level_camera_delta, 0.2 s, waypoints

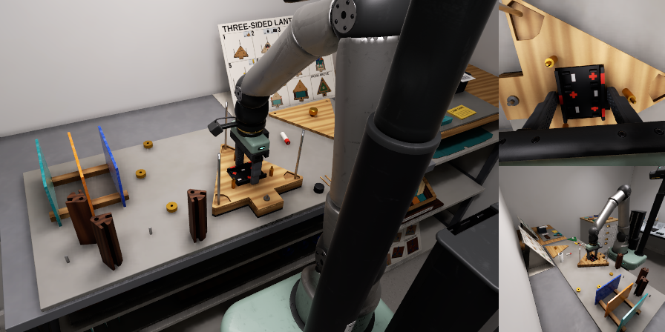R 29 604 725, 0 100 0, -48 0 88, 70. Base. Camera 660, 4 63 77, 100 -6 0

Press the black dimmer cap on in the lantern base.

R500486500 B500500500
